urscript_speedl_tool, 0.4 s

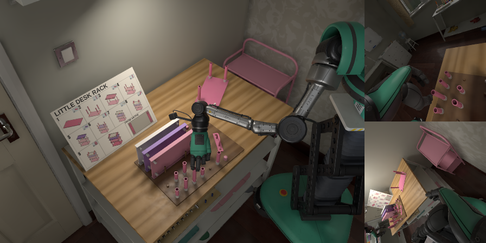R 773 898 1157, -86 13 -50, -26 72 64, 96, tips 15 -12 123, 21 106 124, 4 106 125, -13 107 122, -28 104 102. L 40 1000 696, -1 100 -6, 1 6 100, 29, tips 15 -25 124, 23 -69 126, 6 -69 125, -10 -40 66, -22 -39 59. Base. Camera 1152, -1 74 68, 100 1 0

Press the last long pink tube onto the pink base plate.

speedl(in_tool([0.000, 0.000, 0.000, 0.00, 0.00, 0.00]), a=5) # right
rq_move(0) # right
set_thumb([0.000, 0.000, 0.000]) # right
set_index([0.000, 0.000, 0.000]) # right
set_middle([0.000, 0.000, 0.000]) # right
set_ring([0.000, 0.000, 0.000]) # right
set_little([0.000, 0.000, 0.000]) # right
speedl(in_tool([0.001, 0.001, 0.015, 0.00, 0.00, 0.00]), a=5) # left
rq_move(178) # left
set_thumb([0.000, 0.000, 0.000]) # left
set_index([0.000, 0.000, 0.000]) # left
set_middle([0.000, 0.000, 0.000]) # left
set_ring([0.000, 0.000, 0.000]) # left
set_little([0.000, 0.000, 0.000]) # left
set_base([0.000, 0.000, 0.000])
